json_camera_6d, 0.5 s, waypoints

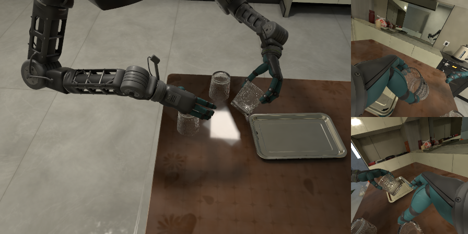R 77 -50 1012, 58 8 81, 70 46 -54, 92, tips 15 -7 124, 21 100 125, 4 100 125, -13 101 121. L 260 -82 1046, -65 75 13, -54 -58 62, 71, tips 15 -2 124, 21 -89 126, 3 -89 125, -13 -82 122. Base. Camera 1623, 0 -69 -72
{"right": {"position": [0.077, -0.050, 1.012], "rotation": [0.416, -0.885, -0.209, 0.702, 0.459, -0.545], "gripper": 0.092, "thumb": [0.015, -0.007, 0.124], "index": [0.021, 0.100, 0.125], "middle": [0.004, 0.100, 0.125], "ring": [-0.013, 0.101, 0.121]}, "left": {"position": [0.260, -0.082, 1.046], "rotation": [-0.537, -0.330, -0.776, -0.535, -0.577, 0.617], "gripper": 0.071, "thumb": [0.015, -0.002, 0.124], "index": [0.021, -0.089, 0.126], "middle": [0.003, -0.089, 0.125], "ring": [-0.013, -0.082, 0.122]}, "base": [0.000, 0.000, 0.000]}

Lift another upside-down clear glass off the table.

{"right": {"position": [0.056, -0.049, 1.063], "rotation": [0.579, -0.751, 0.318, 0.787, 0.411, -0.460], "gripper": 0.092, "thumb": [0.015, -0.007, 0.124], "index": [0.021, 0.100, 0.125], "middle": [0.004, 0.101, 0.125], "ring": [-0.012, 0.101, 0.121]}, "left": {"position": [0.313, -0.044, 1.066], "rotation": [-0.851, 0.101, -0.516, -0.458, -0.622, 0.634], "gripper": 0.057, "thumb": [0.017, -0.031, 0.122], "index": [0.020, -0.070, 0.124], "middle": [0.004, -0.078, 0.124], "ring": [-0.012, -0.079, 0.122]}, "base": [0.000, 0.000, 0.000]}
